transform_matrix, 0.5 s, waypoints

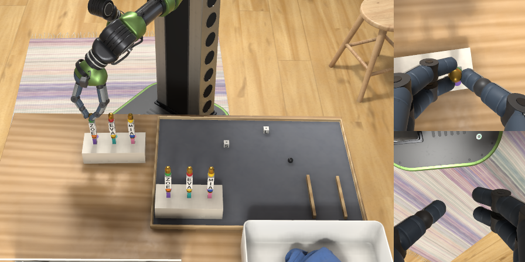R 73 -199 641, 0 0 -100, 100 0 0, 27, tips 0 -23 145, 12 22 147, -12 22 147. L 636 275 983, 37 20 -91, 47 -88 0, 3, tips 0 9 145, 12 -11 146, -12 -11 147. Base. Camera 1330 1181 2102, -54 -42 -73, -63 78 2
right matrix: -0.004 1.000 0.002 0.073 1.000 0.004 -0.005 -0.199 -0.005 0.002 -1.000 0.641; gripper: 0.027; thumb: 0.000 -0.023 0.145; index: 0.012 0.022 0.147; middle: -0.012 0.022 0.147
left matrix: 0.803 0.467 0.370 0.636 0.423 -0.884 0.198 0.275 0.420 -0.002 -0.908 0.983; gripper: 0.003; thumb: 0.000 0.009 0.145; index: 0.012 -0.011 0.146; middle: -0.012 -0.011 0.147
base: 0.000 0.000 0.000

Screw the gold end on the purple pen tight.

right matrix: -0.004 1.000 0.002 0.073 1.000 0.004 -0.006 -0.199 -0.006 0.002 -1.000 0.641; thumb: 0.000 -0.023 0.146; index: 0.012 0.021 0.147; middle: -0.012 0.021 0.147
left matrix: 0.904 0.069 0.422 0.635 0.064 -0.998 0.026 0.277 0.422 0.003 -0.906 0.984; gripper: 0.000; thumb: 0.000 -0.009 0.135; index: 0.012 0.005 0.139; middle: -0.012 0.005 0.140
